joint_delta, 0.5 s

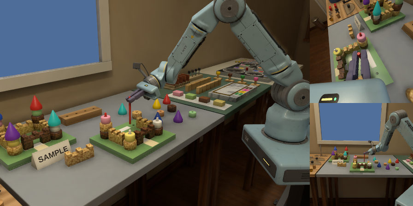R joints -5 37 -24 114 100 69 19, 662 -3 146, 77 50 -40, 54 -84 0, 6. Torso joints 509. Camera 609 892 439, -4 -94 -33, -100 4 1

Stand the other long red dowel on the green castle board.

R509502507508478520481494
